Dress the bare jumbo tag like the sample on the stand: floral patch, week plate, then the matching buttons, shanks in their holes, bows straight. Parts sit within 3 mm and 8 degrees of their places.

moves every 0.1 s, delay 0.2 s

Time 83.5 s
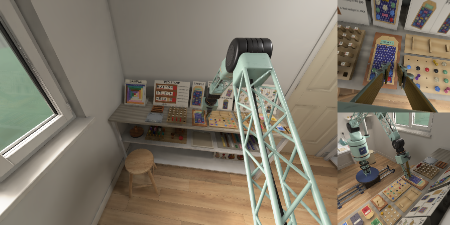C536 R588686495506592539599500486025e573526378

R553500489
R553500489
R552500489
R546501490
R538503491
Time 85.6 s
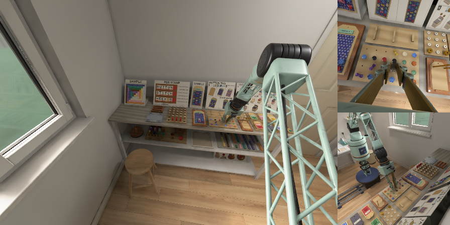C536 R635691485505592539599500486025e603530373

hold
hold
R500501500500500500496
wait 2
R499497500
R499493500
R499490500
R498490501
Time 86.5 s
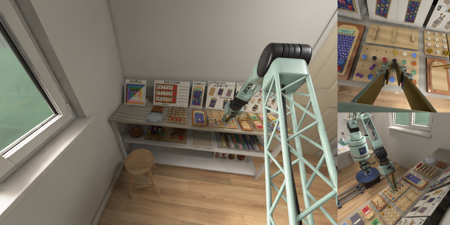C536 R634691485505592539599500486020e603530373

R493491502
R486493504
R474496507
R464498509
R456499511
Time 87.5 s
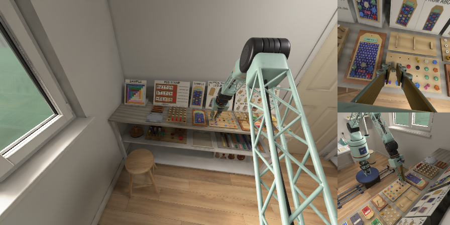C536 R606685492506592538599500485020e585526376

R450500513
R450500513
R456501511
R464500510
R474500507
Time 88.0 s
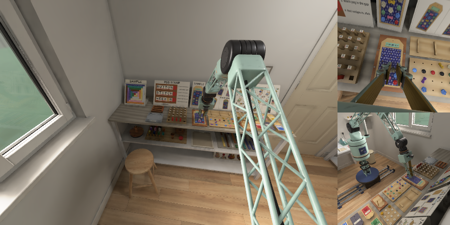C536 R579686499506592538599500485020e569528380

R484501504
R492502502
R498503501
R500502500
hold
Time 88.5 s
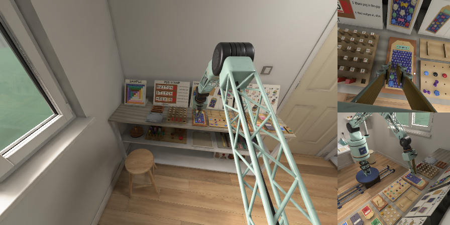C536 R569686502506592538599500486020e561530381

hold
R500504500
R500508500
R500508500
R500505500
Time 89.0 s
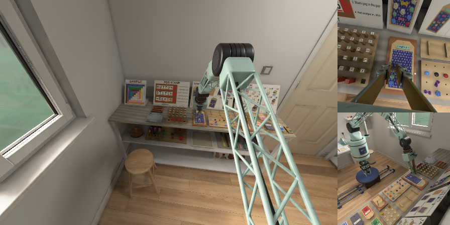C536 R569688502505592538599500486020e561531382

R500503500
R500503500
R500502500
R500502500
hold
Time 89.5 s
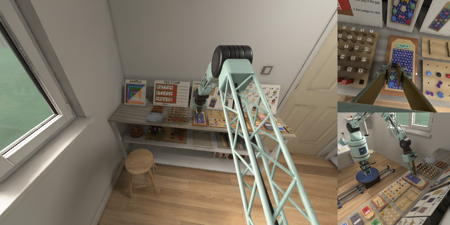C536 R569690502505592539599500486020e561532382

hold
R500501500500500500510
R500501500500500500505
hold
hold
hold
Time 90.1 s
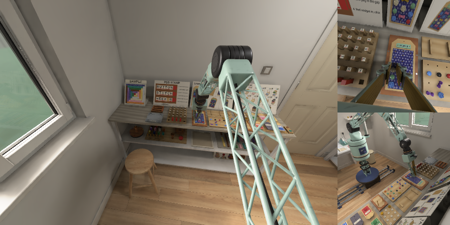C536 R569691502505592539599500486023e561533383

hold
R500499500
R500496500
R501494500
R501492500
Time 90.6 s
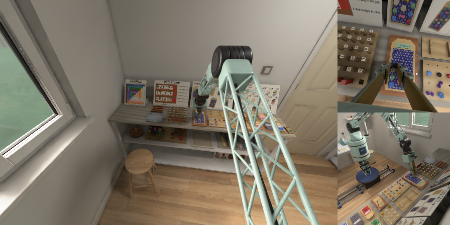C536 R569690502505592539599500486025e561533382

R503492500
R507493499
R514496498
R526498497
R536499496
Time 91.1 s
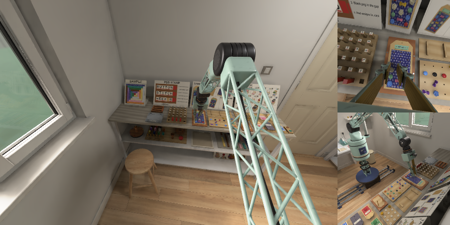C536 R571686502505592539599500486025e562530381

R545499494
R548500493
R551500493
R551500494
R550500494
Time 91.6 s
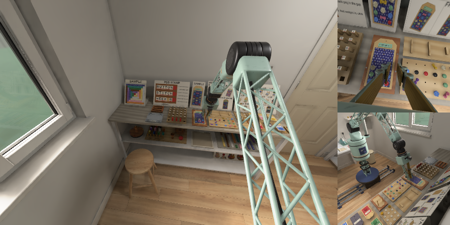C536 R590686499505592539599500486025e574529380

R550500494
R550500494500500499500
R551500494
R550500494
R549501493
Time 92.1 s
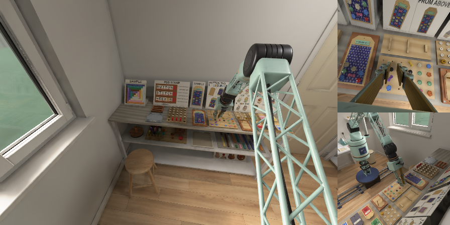C536 R620686496505592539599500486025e591531377

R544501495
R537502496
R526504497
R517504498
R507503499
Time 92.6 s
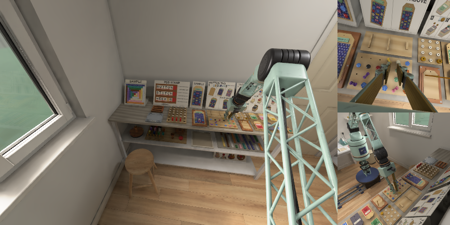C536 R643687493505592538599501486025e606534374

hold
hold
hold
R500504499
R500508499
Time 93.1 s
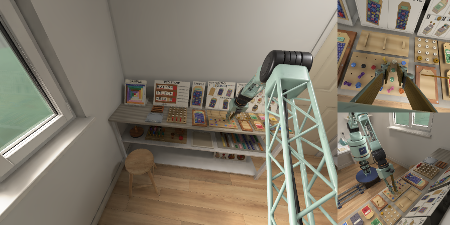C536 R646688492505592539599500486025e608536374

R500509500
R500506501
R500503500
R500502500
R500501500500500500489
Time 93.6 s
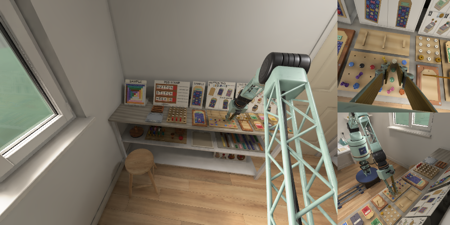C536 R646691492506592539599500486025e609538375

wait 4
R500500500500500500496
hold
hold
R500497500
R500493500
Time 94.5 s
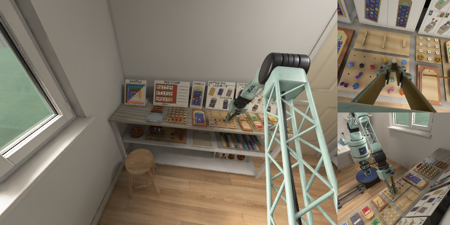C536 R646691492506592539599500486017e609538375

R499490500
R497490500
R492492501
R487493501
R477496503
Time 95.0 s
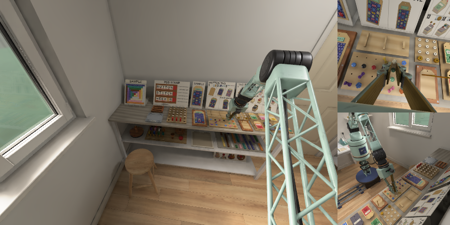C536 R645687492506592539599500486017e608535374

R467497504
R460498505
R456499505
R454500506
R453501506
